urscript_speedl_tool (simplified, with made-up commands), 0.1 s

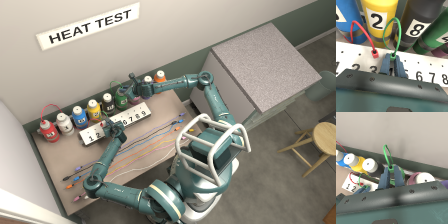R -62 1328 787, -64 67 37, 50 0 87, 13. L -130 1474 638, -35 66 66, 88 0 47, 13. Base. Camera 1545, 13 89 44, 99 -15 0

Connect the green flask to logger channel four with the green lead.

right: speedl(in_tool([0.000, 0.000, 0.000, 0.00, 0.00, 0.00]), a=5)
right: rq_move(255)
left: speedl(in_tool([0.000, 0.000, 0.000, 0.00, 0.00, 0.00]), a=5)
left: rq_move(254)
set_base([0.000, 0.000, 0.00])
